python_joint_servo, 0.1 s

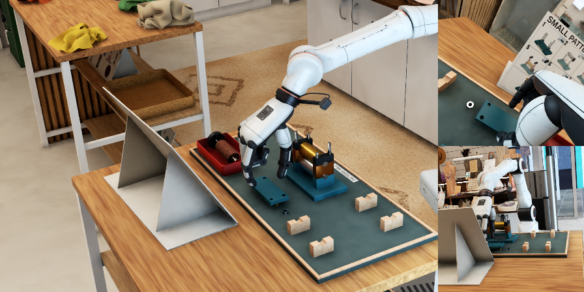R joints -10 12 91 -5 47 -23, 697 153 72, 0 1 -100, 96 29 0, 36, tips 22 26 177, 21 106 178, 9 62 105, -14 57 94, -30 56 84. Torso joints 334. Camera 970 1722 994, -9 -88 -46, -99 14 -8
arm.servo_j([-0.175, 0.211, 1.584, -0.090, 0.818, -0.399])
arm.gripper.move(0.036)
arm.move_thumb(0.022, 0.026, 0.177)
arm.move_index(0.021, 0.106, 0.178)
arm.move_middle(0.009, 0.062, 0.105)
arm.move_ring(-0.014, 0.057, 0.094)
arm.move_little(-0.030, 0.056, 0.084)
torso.move(0.334)

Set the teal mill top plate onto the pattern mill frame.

arm.servo_j([-0.174, 0.220, 1.610, -0.070, 0.779, -0.401])
arm.gripper.move(0.035)
arm.move_thumb(0.022, 0.028, 0.177)
arm.move_index(0.021, 0.105, 0.178)
arm.move_ring(-0.014, 0.058, 0.093)
